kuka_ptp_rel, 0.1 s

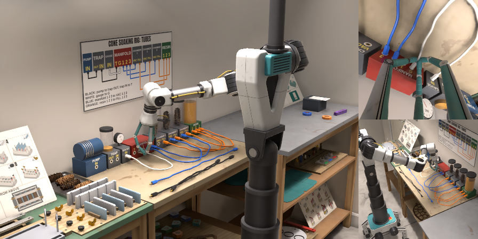R joints 64 23 -83 85 56 -79 -33, 665 -56 886, 19 1 -98, -10 100 -1, 0, tips 0 -9 200, 4 4 200, 0 4 195. Torso joints 477. Base. Camera -890 1451 1634, 64 -72 -26, -75 -66 0

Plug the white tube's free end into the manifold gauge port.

SET_thumb({thumb_x 0.0, thumb_y -14.1, thumb_z 5.0})
SET_index({index_x 17.6, index_y 10.5, index_z 7.5})
SET_middle({middle_x -14.0, middle_y 7.5, middle_z 6.0})
